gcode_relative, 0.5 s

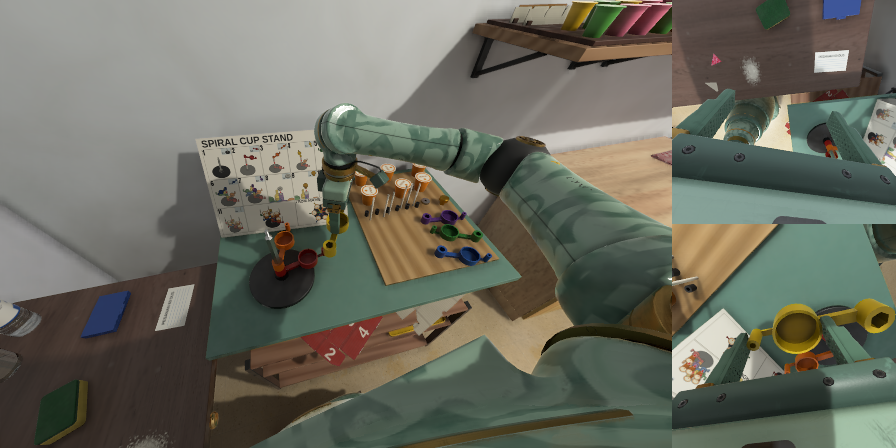R 477 -171 185, 0 0 -100, -84 55 0, 83. L 361 387 347, 0 0 -100, 89 -45 0, 110. Base. Camera 125 -28 577, 62 -24 -75, -36 -93 0

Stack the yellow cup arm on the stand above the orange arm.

T1 G91 G1 X42.1 Y122.5 Z46.7 A0.0 B0.2 C37.9 S76.3
